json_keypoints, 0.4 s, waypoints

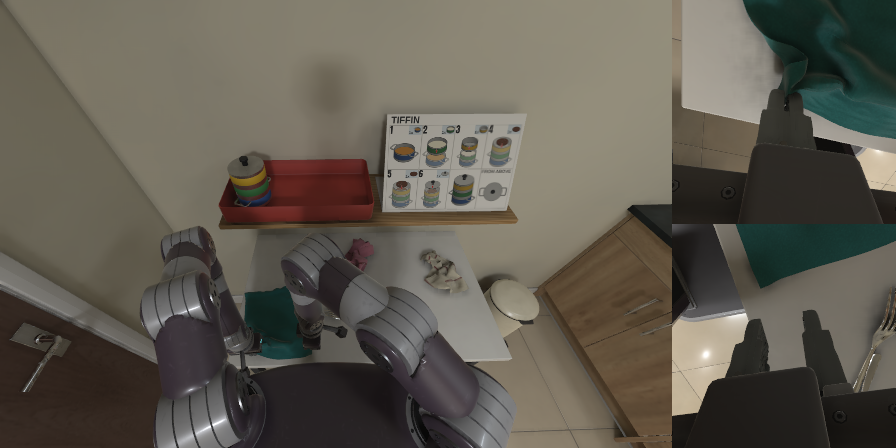R 283 71 93, 1 1 -100, 100 0 1, 30. L 267 281 36, 7 3 -100, 9 -100 -2, 2. Base. Head 0 48. Camera 21 2 951, 67 0 -74, 0 -100 0
{"right": {"points": [281.4, 69.9, 212.8, 257.8, 70.6, 92.4, 308.2, 70.5, 93.1]}, "left": {"points": [258.6, 278.3, 155.5, 268.2, 270.5, 35.6, 266.2, 292.1, 36.0]}, "base": [0.0, 0.0, 0.000], "head": [-0.001, 0.838]}

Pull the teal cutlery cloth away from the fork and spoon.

{"right": {"points": [313.5, 42.4, 249.0, 289.9, 44.1, 128.7, 340.3, 43.9, 129.4]}, "left": {"points": [258.5, 278.2, 155.6, 268.1, 271.3, 35.7, 266.2, 291.2, 36.1]}}
